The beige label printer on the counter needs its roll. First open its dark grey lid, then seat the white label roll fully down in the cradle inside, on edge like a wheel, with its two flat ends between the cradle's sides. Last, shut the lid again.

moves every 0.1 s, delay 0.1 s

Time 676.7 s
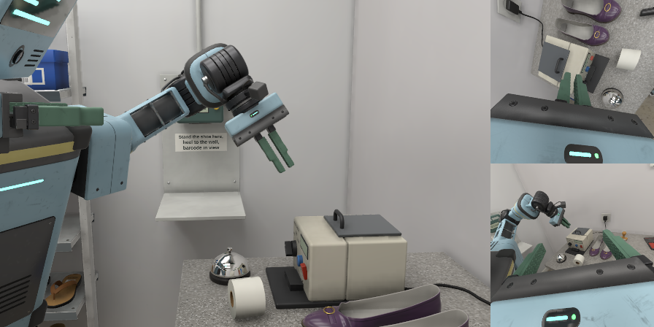C512 R450511398578506562563499422110e398569318 L524546469554583487416552484009e470514549

L524534511514500500500
L522532508509500500500
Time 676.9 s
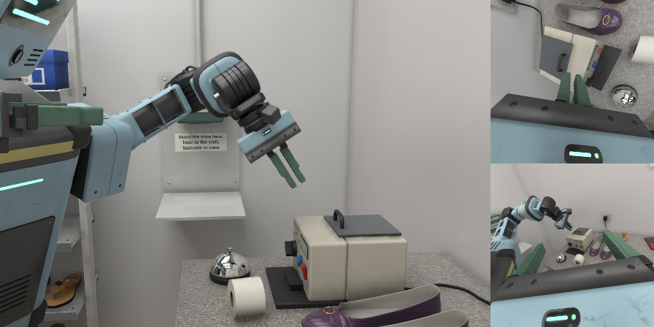C512 R450512398578506562563499422110e398569318 L531555472554584499416554492009e473511544

L519528505505500499500
L514521503
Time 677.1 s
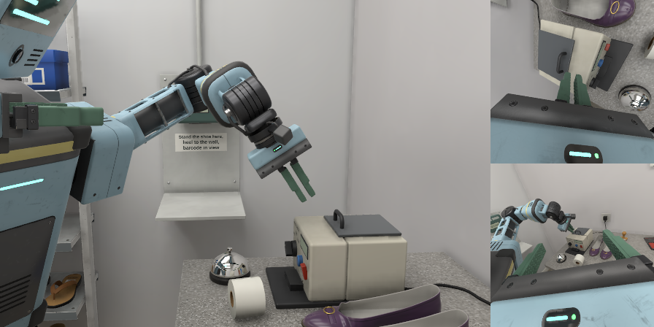C512 R450512398578506562563499422110e398569318 L534561473554584503416554494009e475511543

L508513501501500500500
L503505500
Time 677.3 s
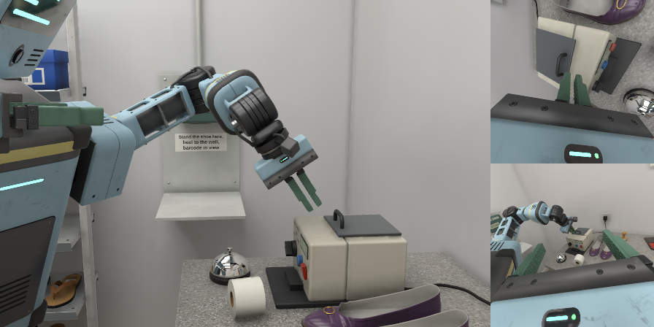C512 R450512398578506562563499422110e398569318 L537565474554584504416555494009e476511542

hold
hold
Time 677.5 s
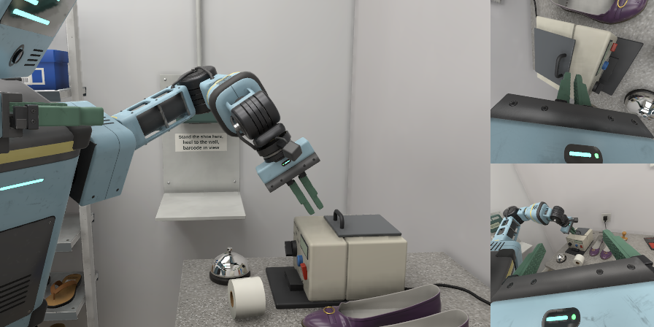C512 R450512398578506562563499422110e398569318 L537565474554584504416554495009e477511541

L501500500
L506504501
L511507501500499500500
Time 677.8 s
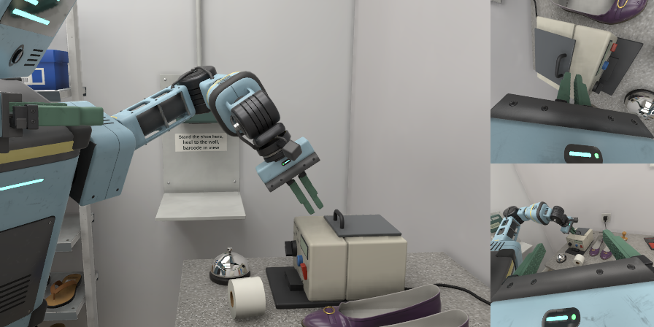C512 R450512398578506562563499422110e398569318 L538565474554584504416554494009e477511541

L512510501
L512512501
